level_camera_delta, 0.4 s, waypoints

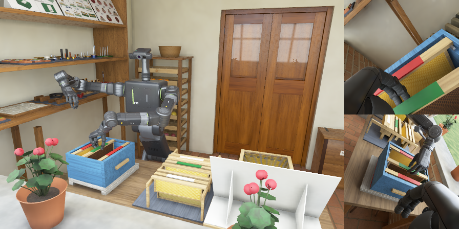R -665 414 1626, 0 100 0, 74 0 -67, 28, tips 15 25 124, 23 67 126, 7 68 125, -10 40 66, -21 39 59. L -424 587 1343, -3 100 4, 92 4 -39, 21, tips 15 -27 124, 24 -63 126, 6 -63 126, -10 -43 56, -22 -42 51. Base. Camera 785, 0 27 96, 100 -1 0

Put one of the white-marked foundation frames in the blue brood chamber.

R500500500500500500499t500500500i500500500m500500500r500500500l499500499 L500479500500500500508t500502500i500495500m500495500r500501504l501502505 B500500500
